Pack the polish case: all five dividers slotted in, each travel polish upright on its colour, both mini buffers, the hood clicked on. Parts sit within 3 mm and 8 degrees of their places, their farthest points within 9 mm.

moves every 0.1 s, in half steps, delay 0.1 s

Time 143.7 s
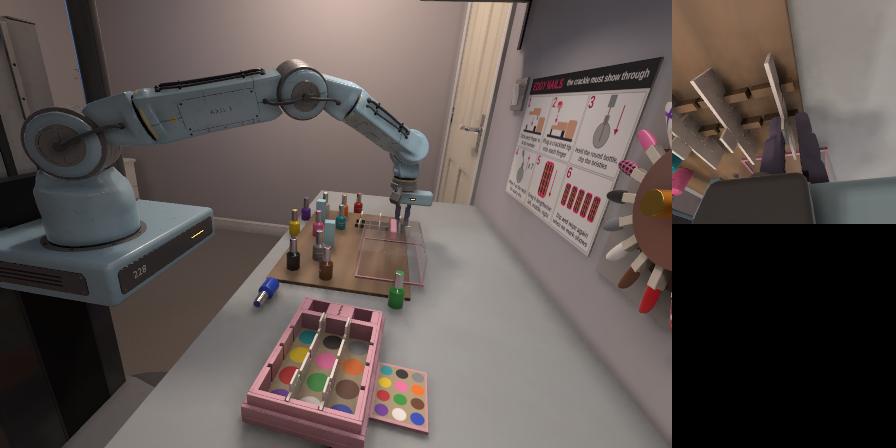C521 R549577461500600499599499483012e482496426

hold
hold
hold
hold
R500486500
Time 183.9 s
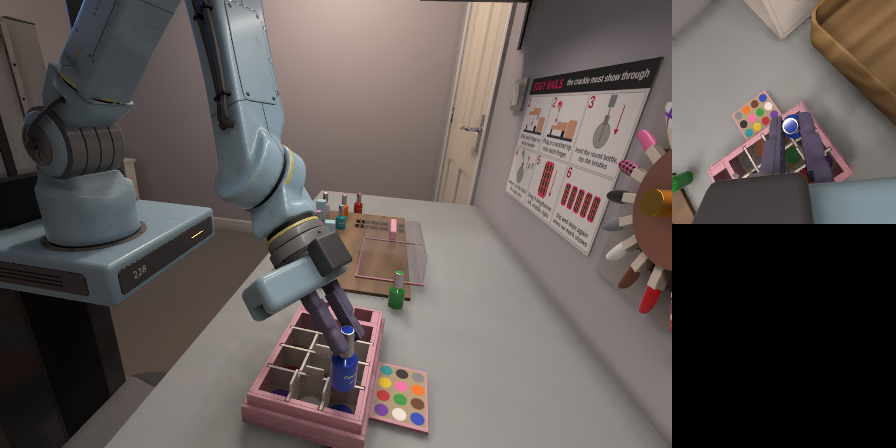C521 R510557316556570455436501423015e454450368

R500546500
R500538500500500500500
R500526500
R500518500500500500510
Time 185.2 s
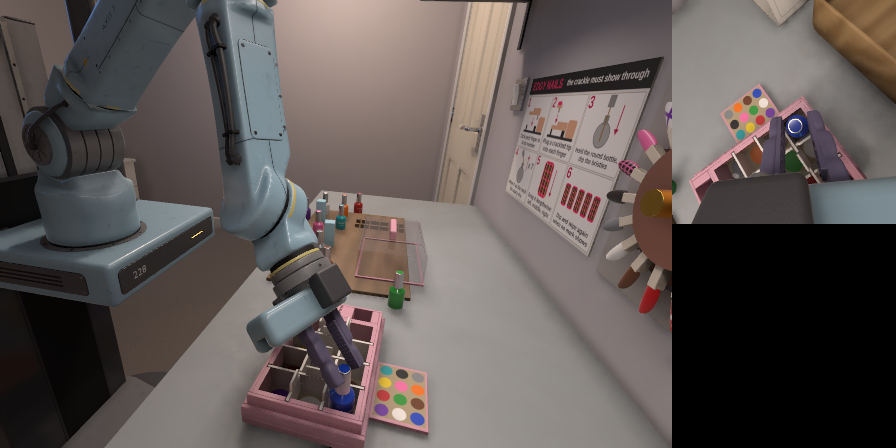C521 R511564317556570455436502423023e459456365

R519468547507496510500
R528488565511494516500
R533500576516492520500
R530502577517490524500
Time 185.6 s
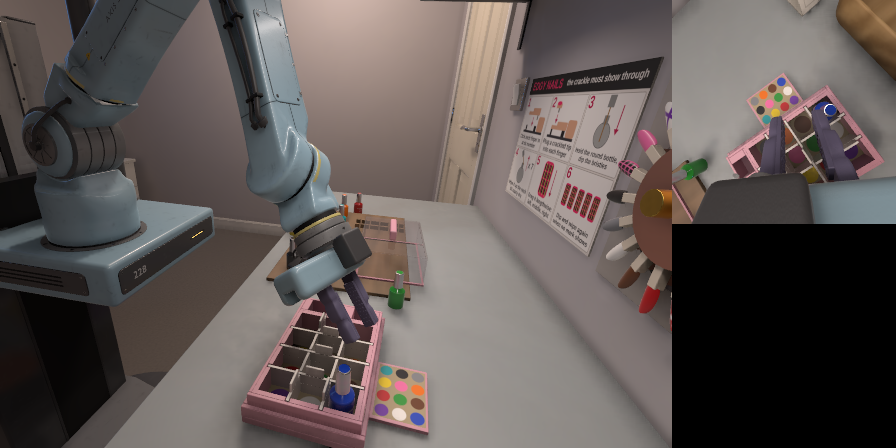C521 R516559328551577462439501421027e457450374

R529502573518490526500
R529504573518488528500
R527504569518488528500
R525504568518490528500
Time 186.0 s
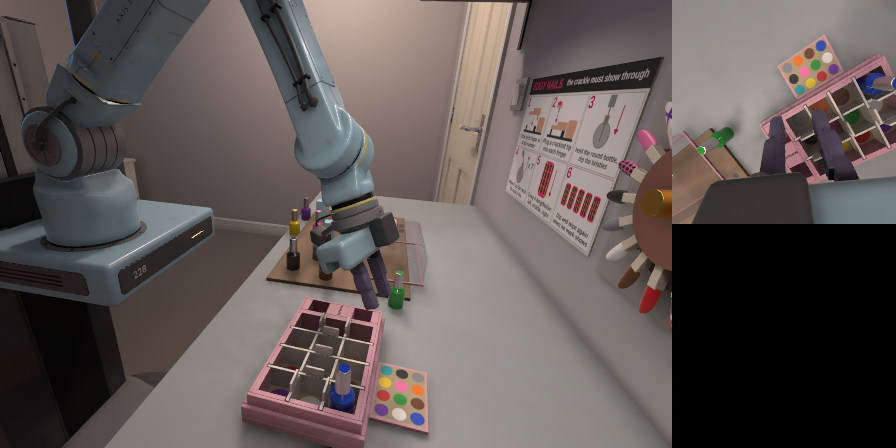C521 R522559344536590477445501416027e458450380

R526504570516490529500
R526502570516488529500
R529502573514488529500
R530502577514490527500
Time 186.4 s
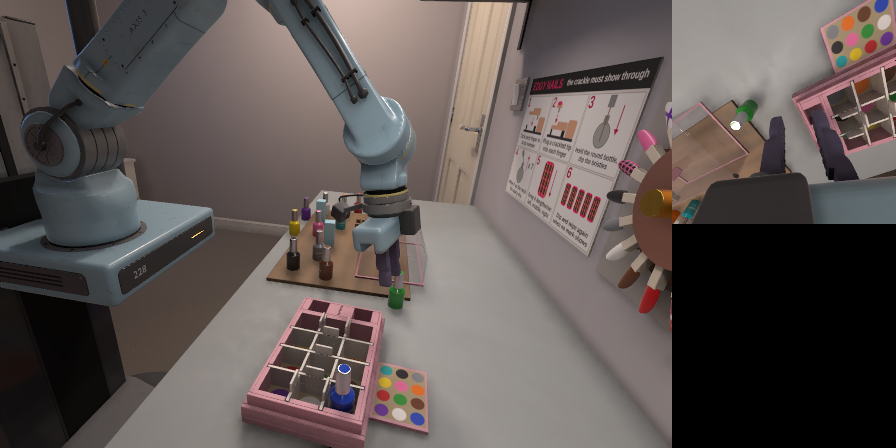C521 R528560360517598491453500412027e462454384

R530506579513492523500
R527510567509494518500
R519518547506496513500
R509522525
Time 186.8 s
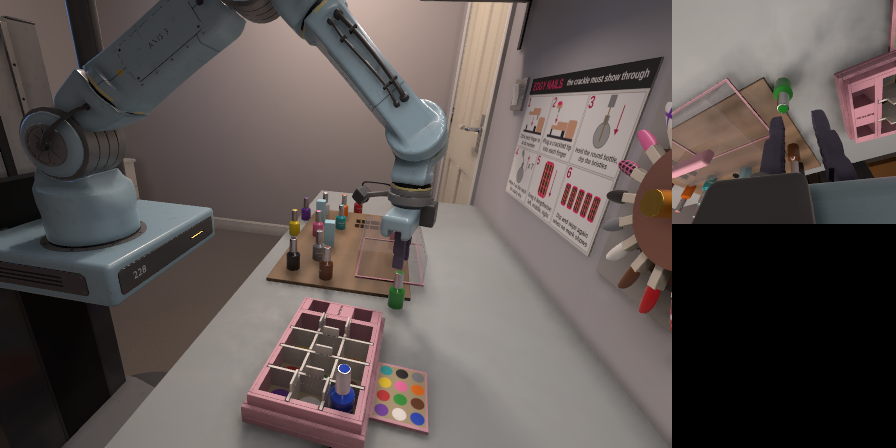C521 R534561375502600499458500409027e469461389

R502514508
R501504502
hold
hold
R500510500
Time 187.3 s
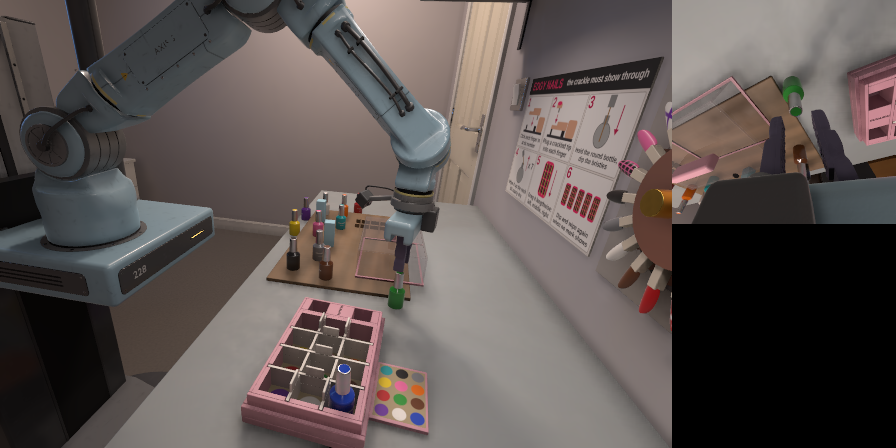C521 R535564377500600500458500409027e471464390

R498520501
R498526499
R496528495
R496528495
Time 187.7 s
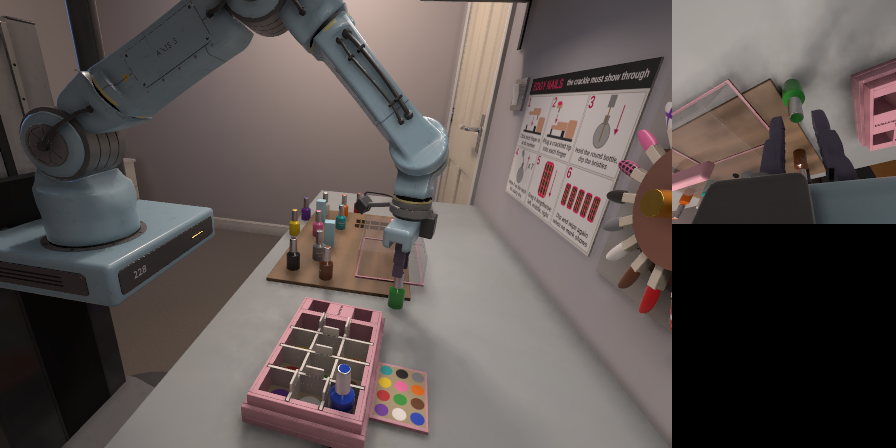C521 R534567377500600500458500409027e472465389

R499522496
R499512498
hold
hold
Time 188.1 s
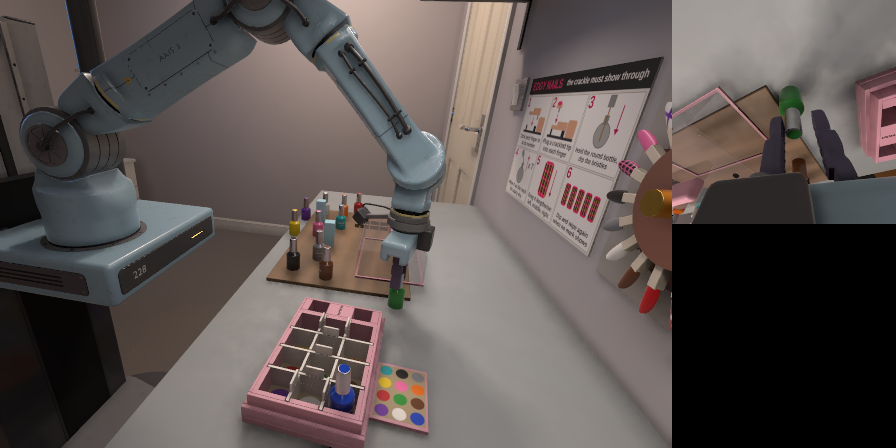C521 R534572376500600500458500409027e474468389

R500500500500500500473
hold
hold
hold
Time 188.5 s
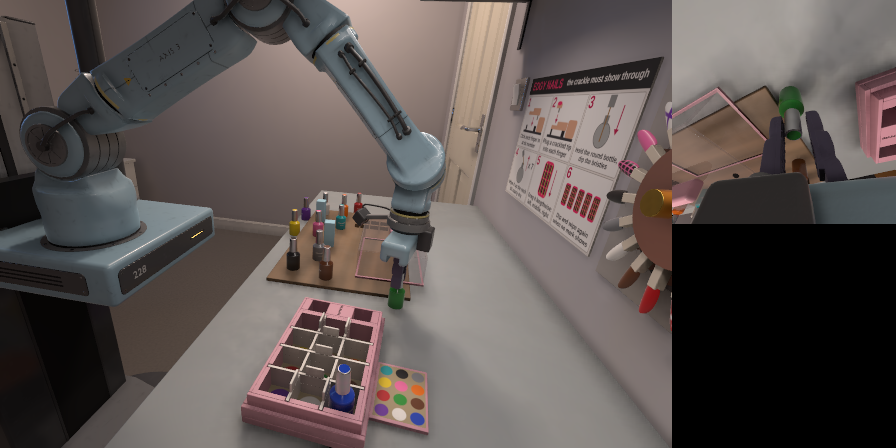C521 R534572376500600500458500409016e474468389

hold
hold
R499488498
R496472495
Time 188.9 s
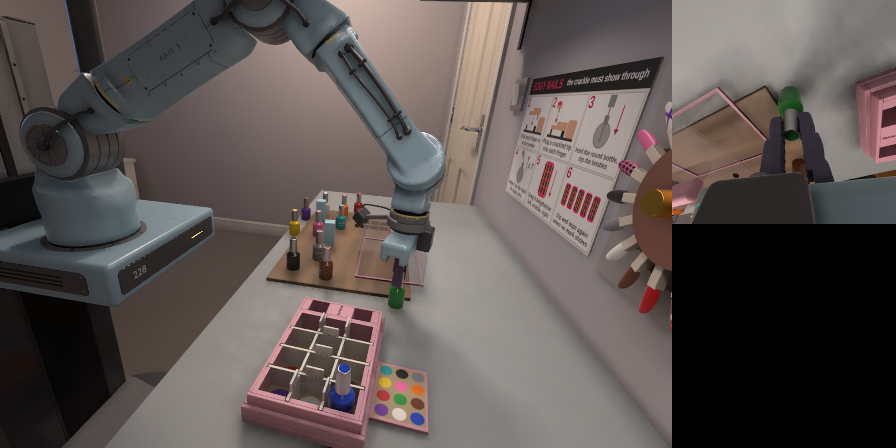C521 R534572376500600500458500409014e474468389

R487450483
R476438465
R464438446
R454448430
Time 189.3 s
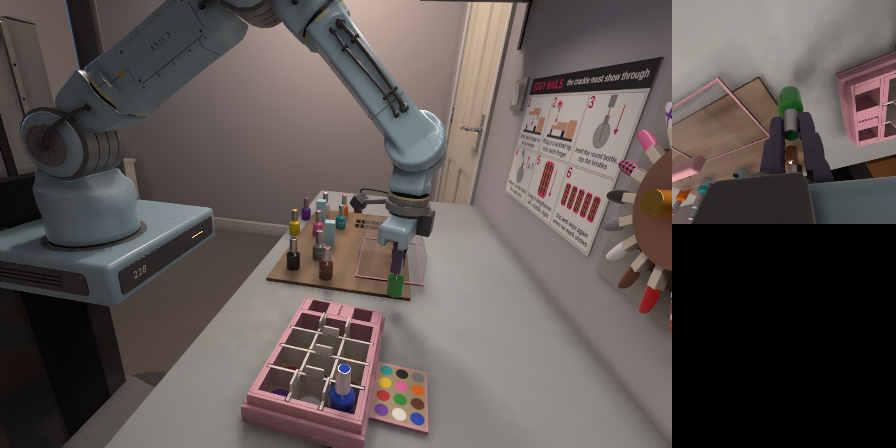C521 R531563372501600500458500409014e469461387

R447460421
R444470418
R444480416
R444486416
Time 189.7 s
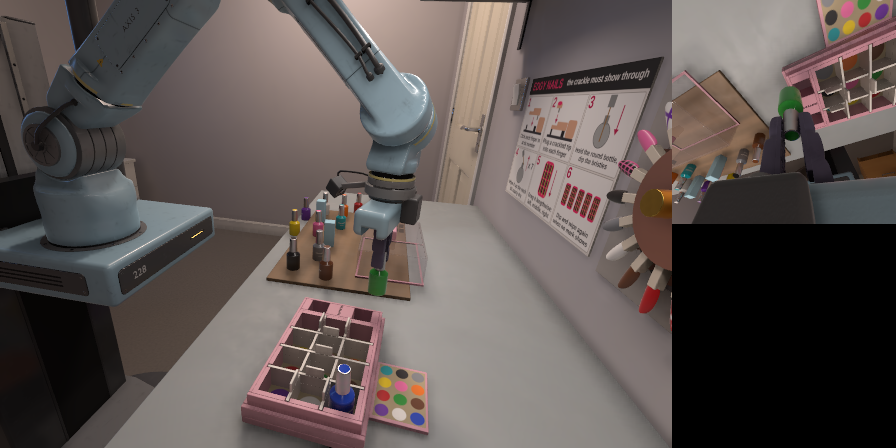C521 R520553356500600500458500409014e460452378

R443492414
R443498414
R451508427
R461514442
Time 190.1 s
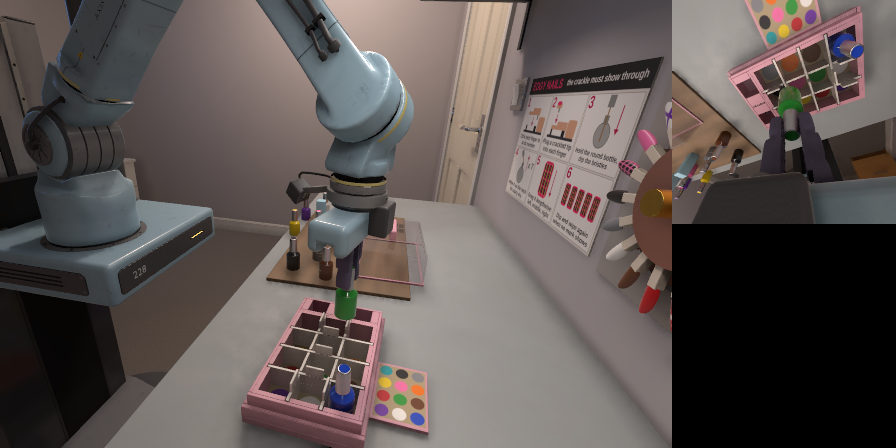C521 R508552337500600500458500409014e453449368

R476522465
R489524484
R497516497
hold
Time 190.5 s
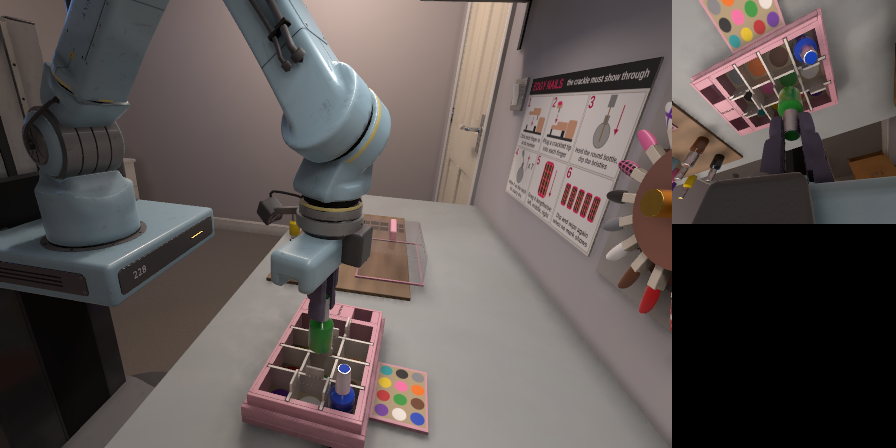C521 R502556328500600500458500409014e452450363

hold
R502506501502500501500
R502516501504500501500
R502534501
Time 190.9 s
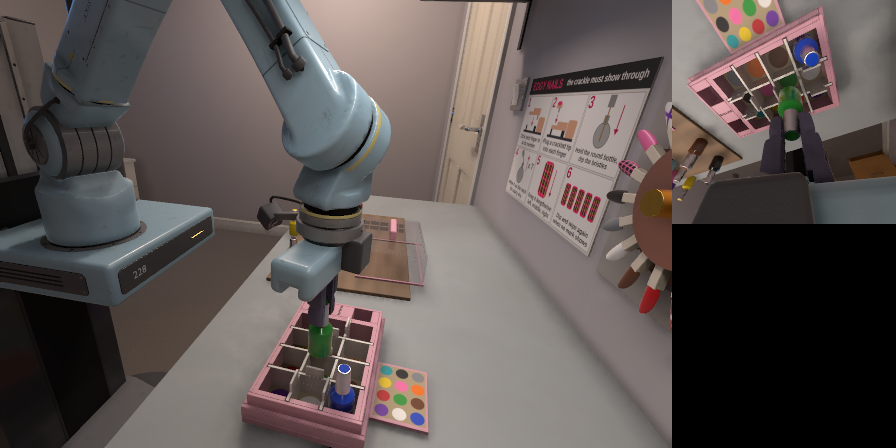C521 R502557329500600501458500409014e452451362

R500544500
R500546500
R500538500
R501526502
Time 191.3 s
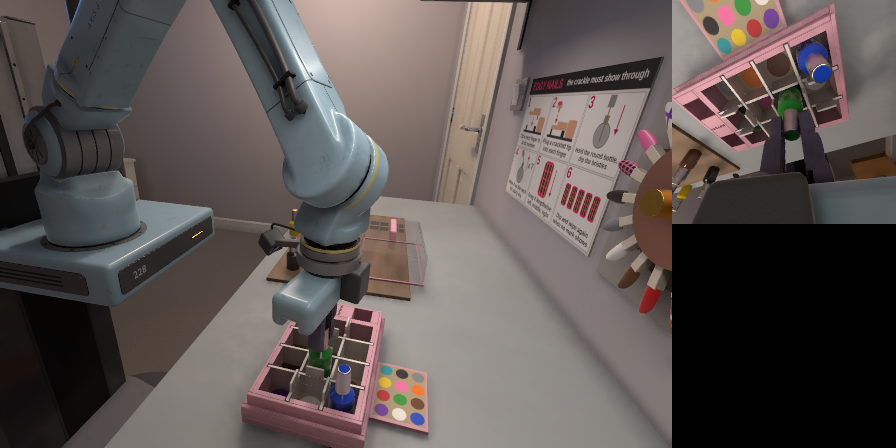C521 R502567328500600501458501409014e456456359

R500518500500500500510
R500510500500500500508
hold
hold
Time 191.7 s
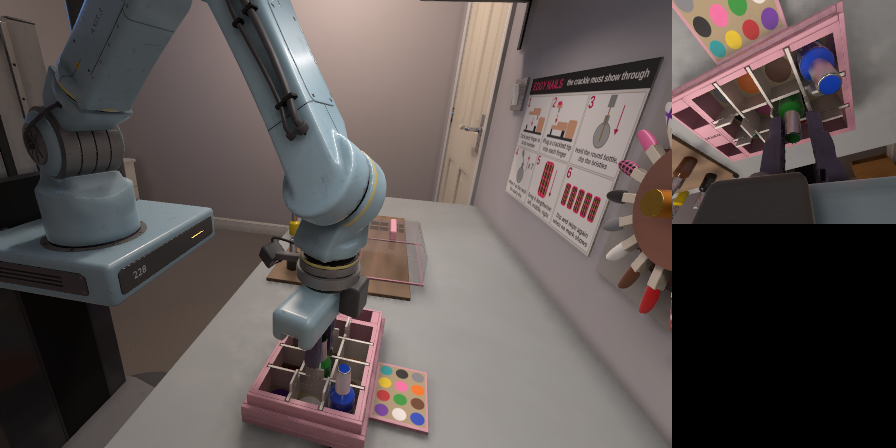C521 R502570329500600501458501409023e458458358

hold
hold
R501488502
R502474506
R501456512
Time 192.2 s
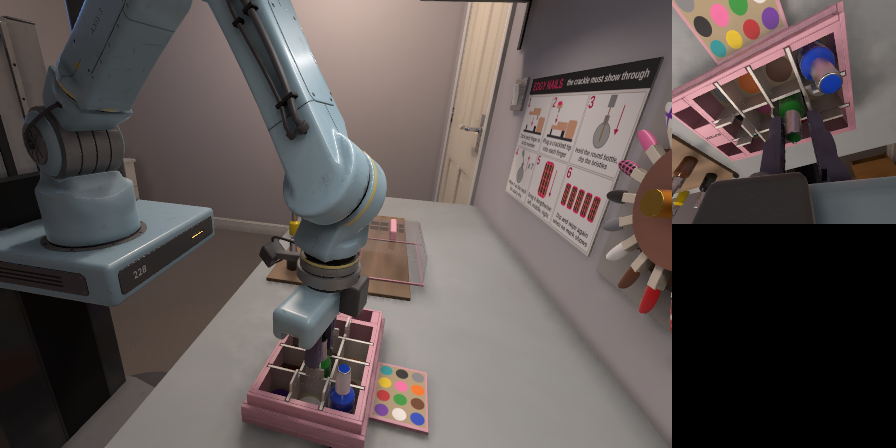C521 R502569329500600501458501409023e457457358

R500446523500500500504
R500454546500504500500
R501472572500506500500
R502488591500508500500
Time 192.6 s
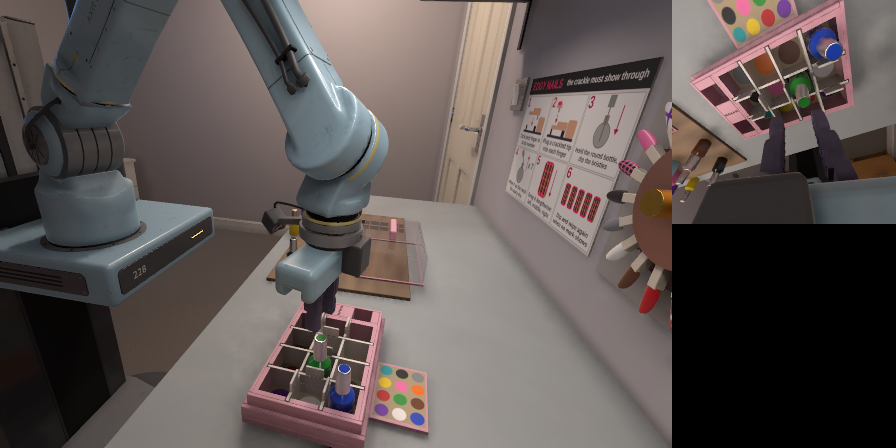C521 R502559334500600501457501410027e453451364

R501496599498512501500
R501500601498514501500
R502500603500514500500
R501498601500516500500
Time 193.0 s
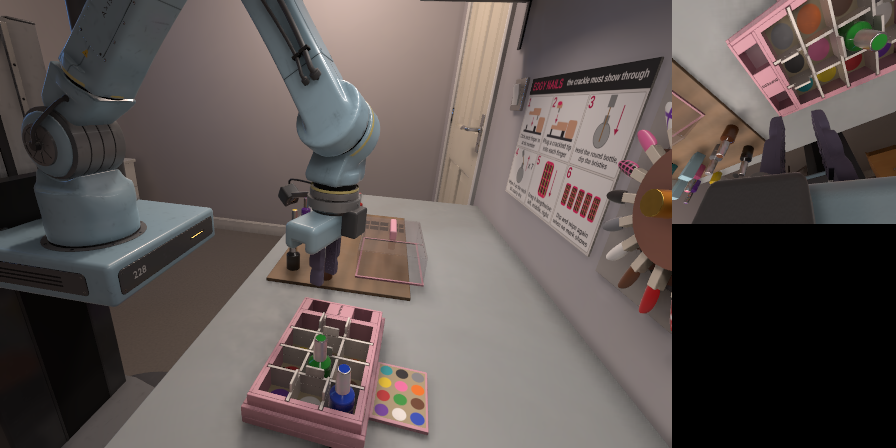C521 R503558356500600500450500414027e453446378

R501500601498516501500
R502500603498514501500
R501502599500512500500
R500506589500508500500
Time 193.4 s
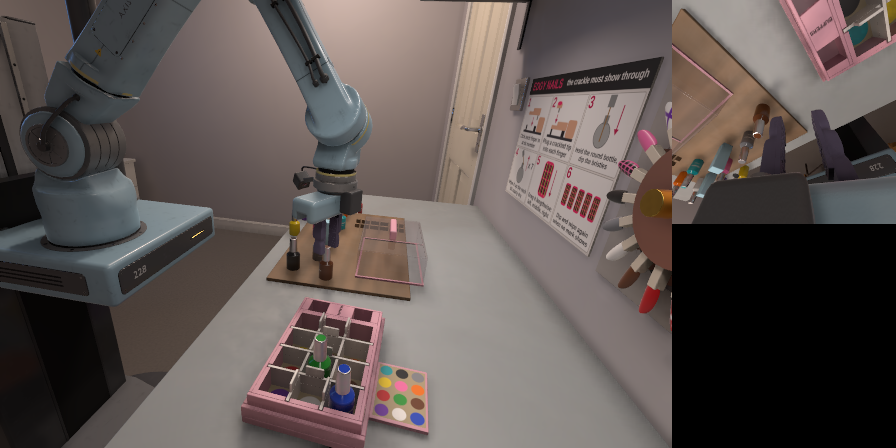C521 R503557378500600500440500420027e453444392

R501512572500506500500
R500520546
R500524521
R499516504
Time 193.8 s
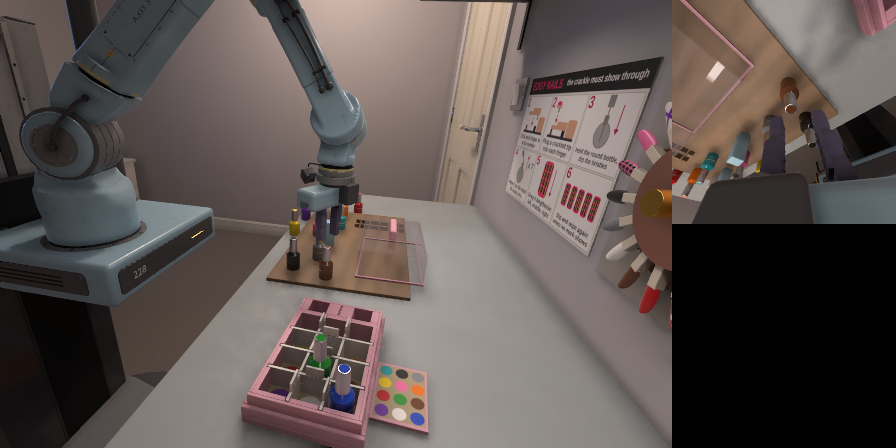C521 R503560394500600500436500423027e454445402

hold
hold
hold
R501508502
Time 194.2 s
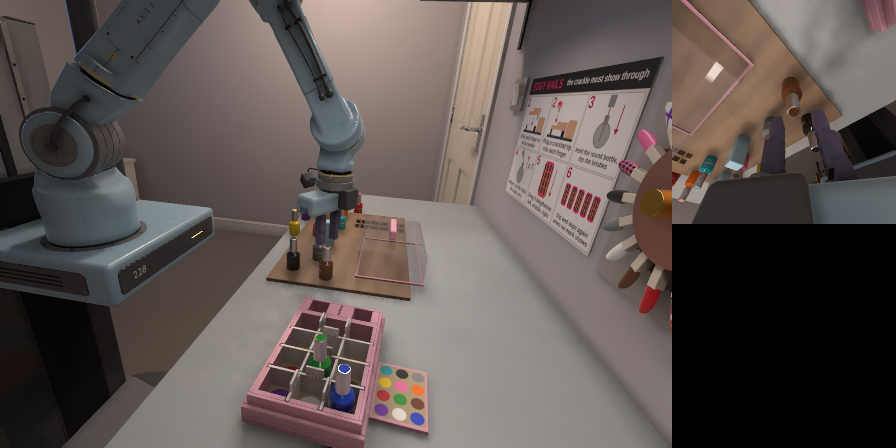C521 R503562394500600500436500423027e455446402

R501518504
R501528502
R498530499
R496528495
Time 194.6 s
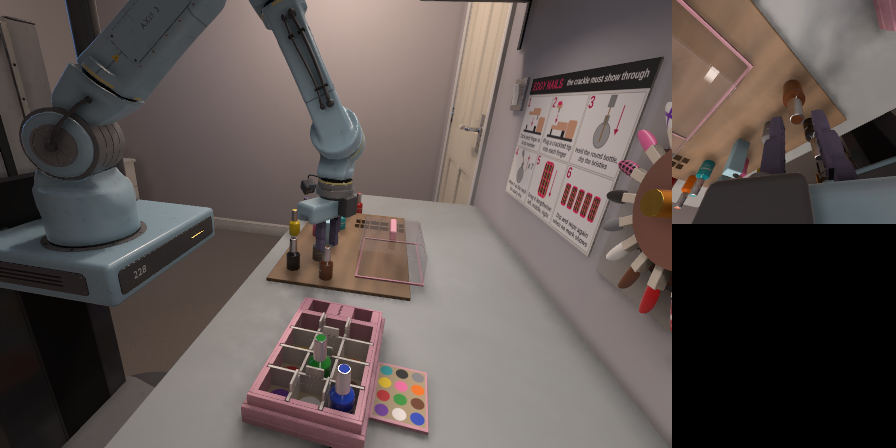C521 R503567395500600500436500423027e457448402

R497522497
R498512499
hold
hold
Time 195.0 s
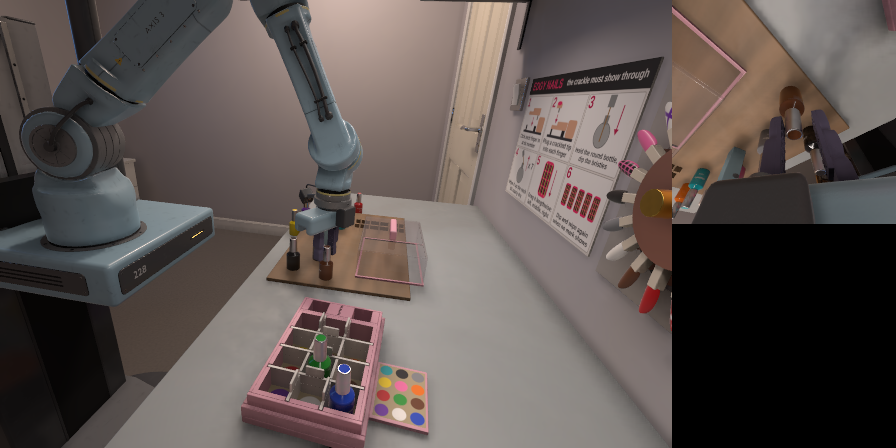C521 R502570394500600500436500423027e460451402

R500500500500500500473
hold
hold
hold
hold
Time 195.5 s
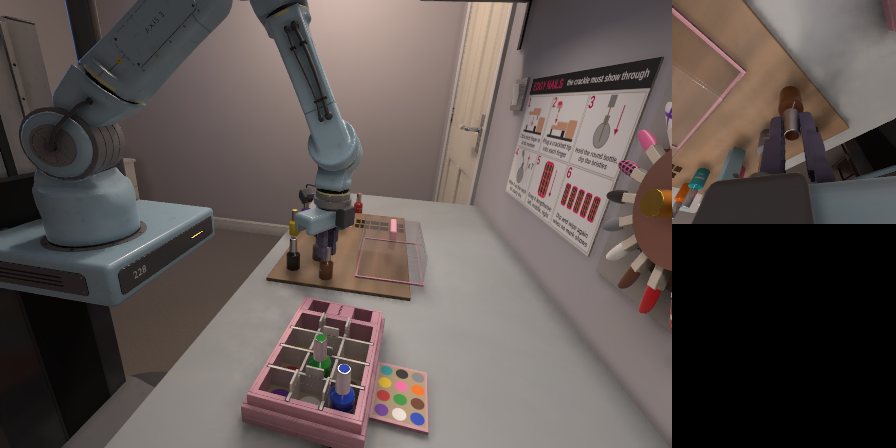C521 R502570394500600500436500423015e460451402

hold
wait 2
R502488499
R501474496
R502456477
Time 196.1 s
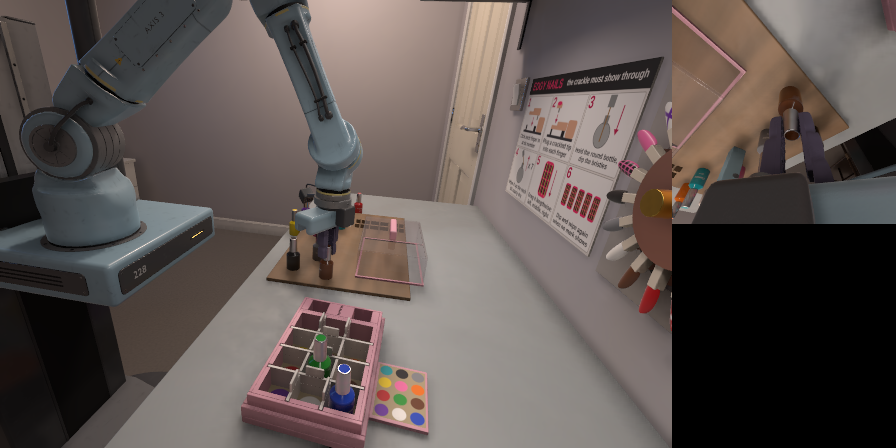C521 R503570394500600500436500423014e459450402

R506446455500502500500
R510446431500506500500
R512456416500510500500
R514468407500510500500
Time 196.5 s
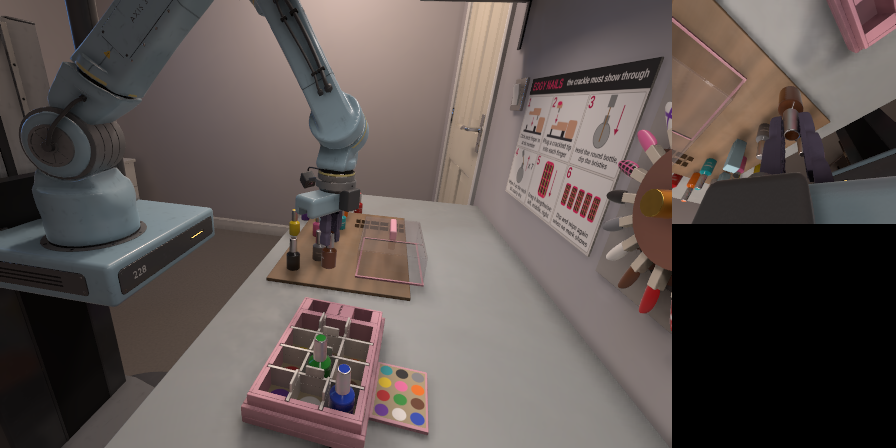C521 R504559385500600500435500424014e454445397

R514476401500512500500
R514484401500514500500
R515490403499514498500
R514494401499514498500
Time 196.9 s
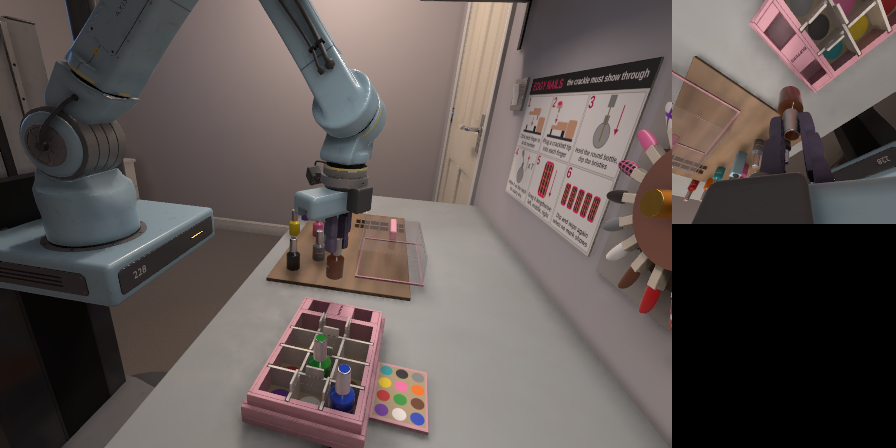C521 R506553364500600500428500431014e453445387

R513498399500514500500
R514500401500512500500
R513502403499510498500
R511506414499508498500
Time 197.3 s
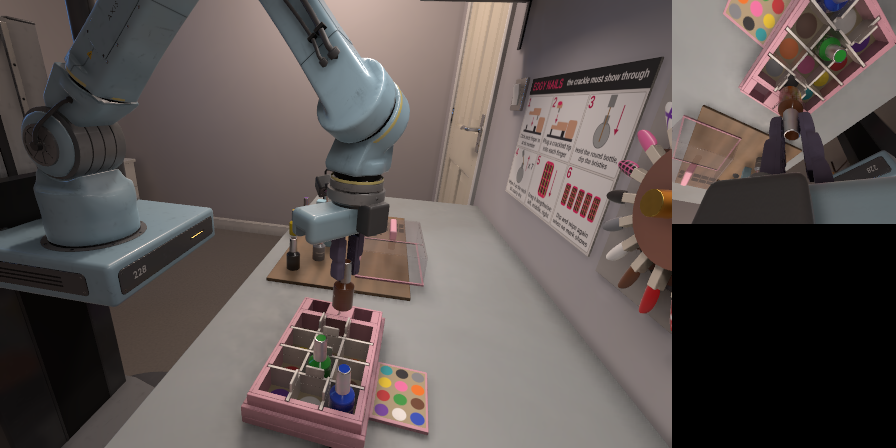C521 R509552342501600500421500438014e456450375

R509512429500506500500
R506518455
R503522481500502500500
R501514496
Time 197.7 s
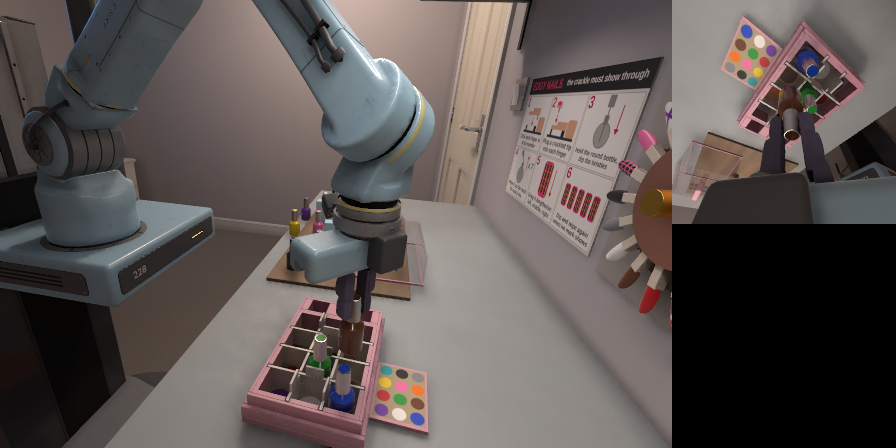C521 R511555326501600500419501442014e459455366

hold
R500500500
hold
hold
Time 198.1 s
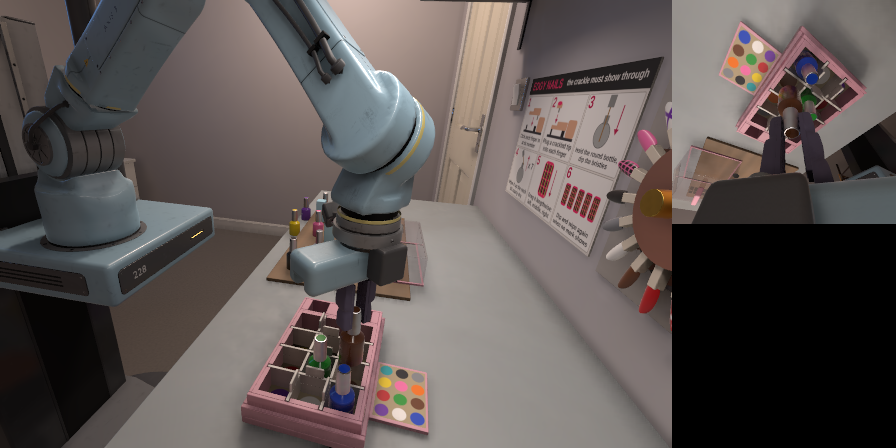C521 R511557326501600500418501442014e460457366

hold
hold
R499500502
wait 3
R500512500
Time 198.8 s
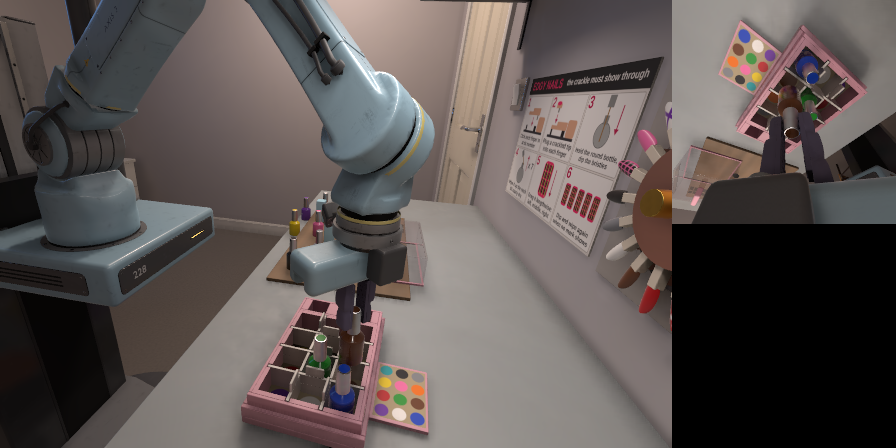C521 R511557326501600500418501442014e460457366

R500528500
R500544500
R500550500499500498500
R500540500
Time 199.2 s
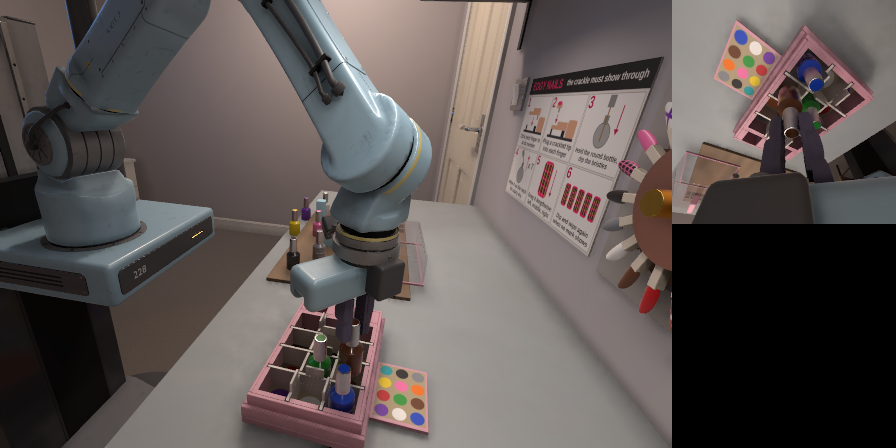C521 R511562326501600500419501442014e462459365

R500526500500500500510
R500512500500500500509
hold
hold
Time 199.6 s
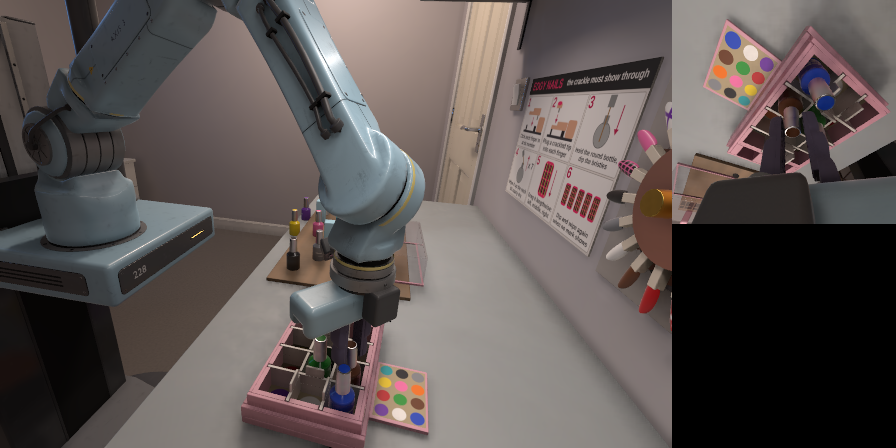C521 R512569326502600500419501442023e464463363

hold
hold
R502488501
R504474505
R500458515
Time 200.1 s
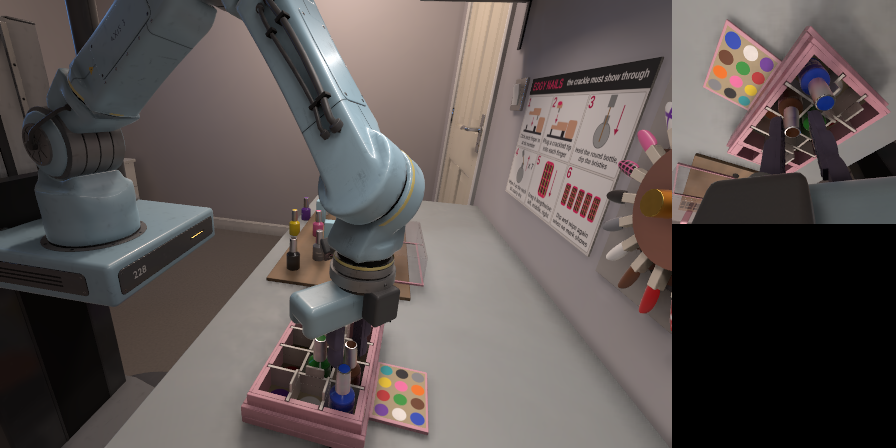C521 R512568326502600500419501442023e464462363

R493448527500500500504
R483458550
R475476573
R469490590
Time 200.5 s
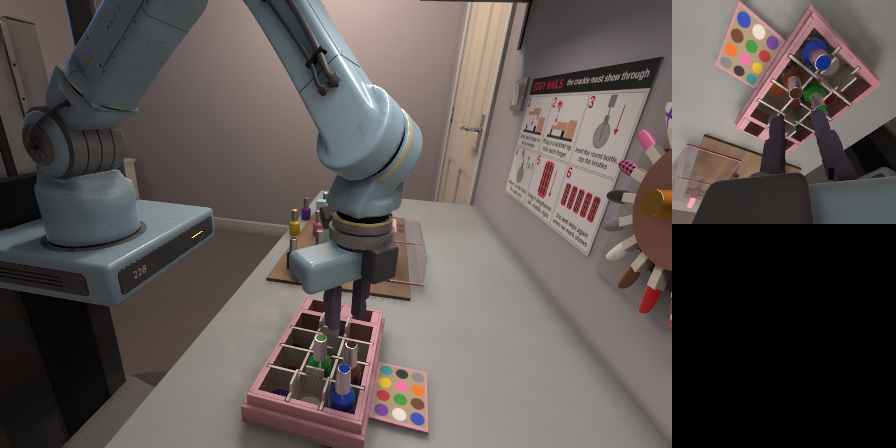C521 R510559333502600500418501442027e459455369

R467496596
R465500599
R466500601501500502500
R465500599
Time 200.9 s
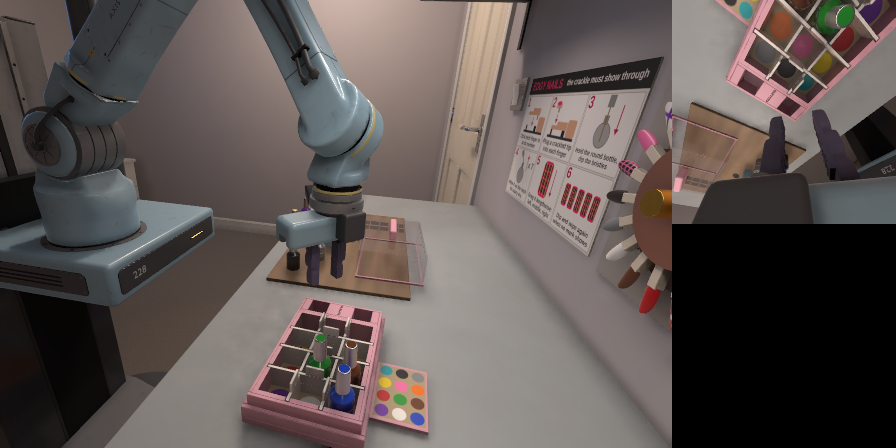C521 R503557353502600500418501442027e454447381

R465500599
R467500598
R467500598
R465500599499500502500
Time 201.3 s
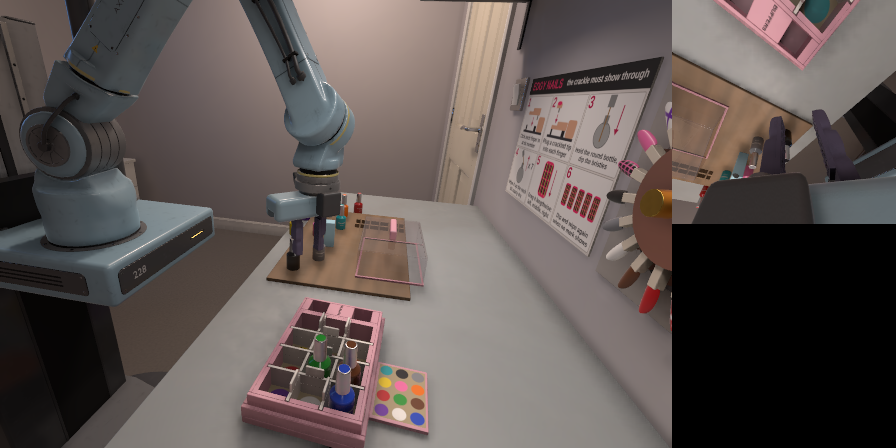C521 R496557375501600500418501442027e449442393

R465500597
R472506585
R476512569
R485518544
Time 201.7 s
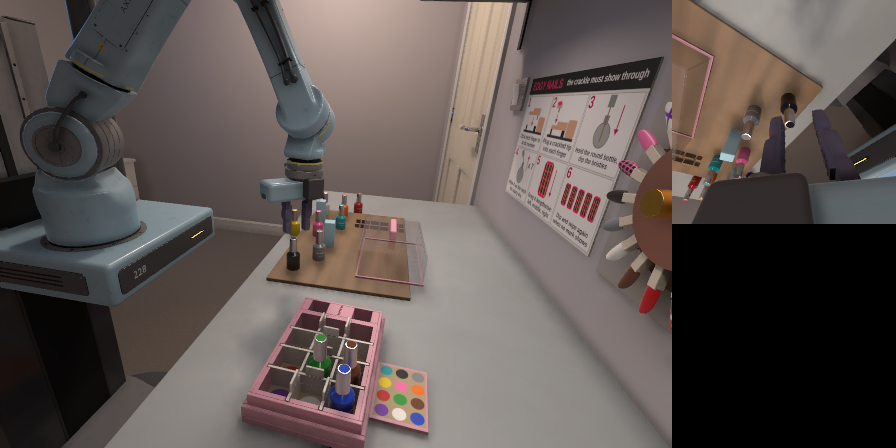C521 R488558396500600499418500442027e445439405

R493522521
R498516507
hold
R500500500
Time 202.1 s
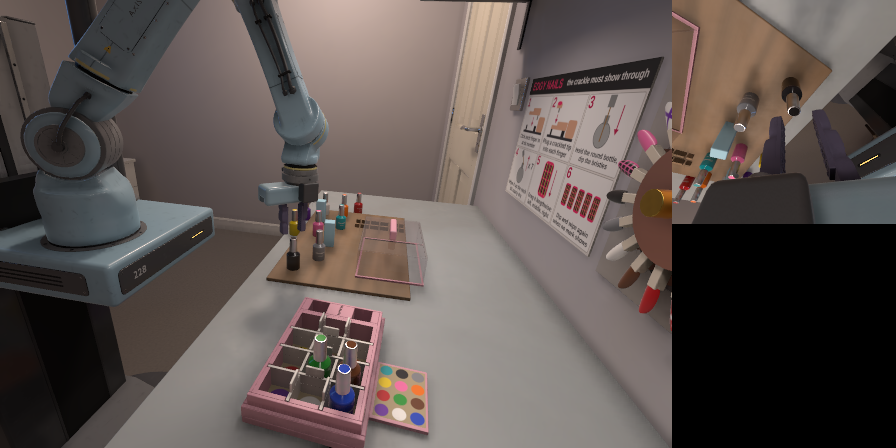C521 R486562402500600499418500442027e446440409

hold
hold
hold
R501510502
R499520504
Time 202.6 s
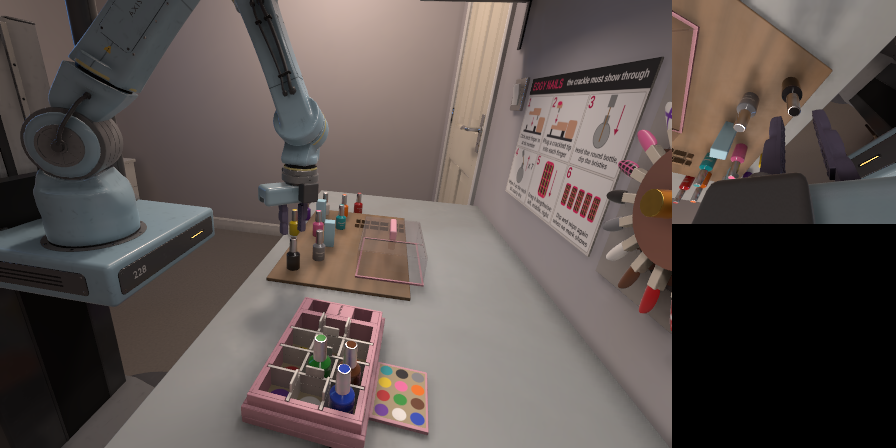C521 R486562402500600500418500442027e446440409

R499528502502500499500
R496530499
R495526497
R498522499
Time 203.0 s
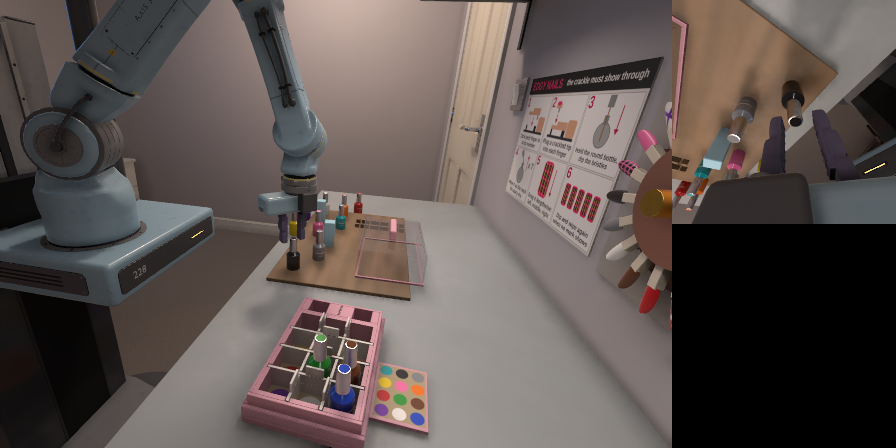C521 R486567402500600500418501442027e451443408

hold
R500504500
R498500501
R500500500500500500473
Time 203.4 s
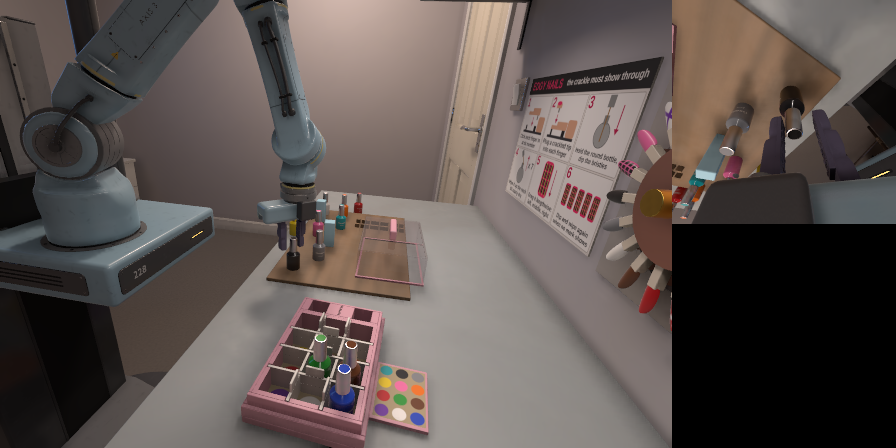C521 R486570402500600500418501442027e453445407

hold
hold
hold
hold
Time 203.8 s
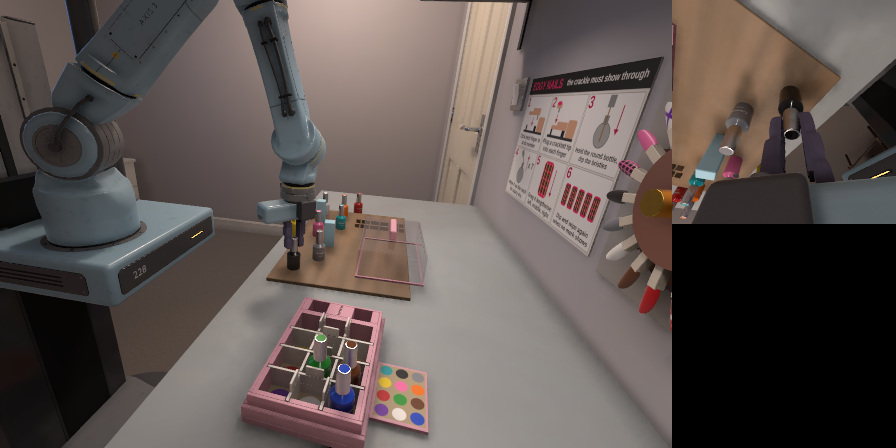C521 R486570402500600500418501442015e453445407

hold
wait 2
R500488500
R501472496
R508452477
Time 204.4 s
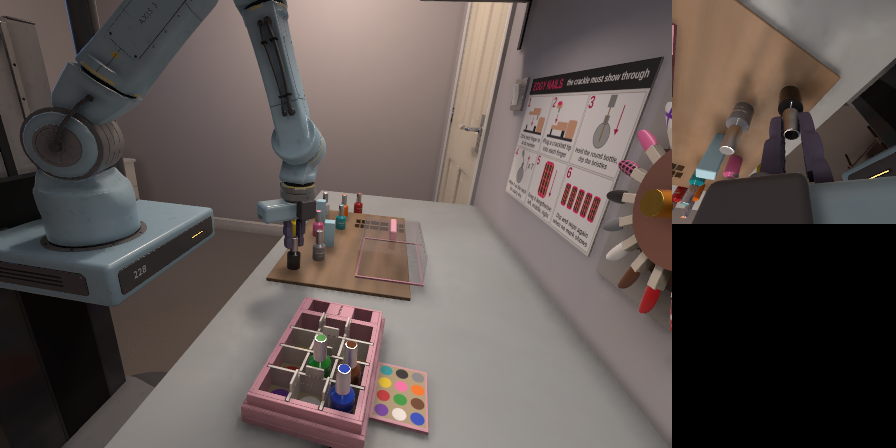C521 R486570402500600500418501442014e452445407

R517440456
R526442435
R531454419
R537466409
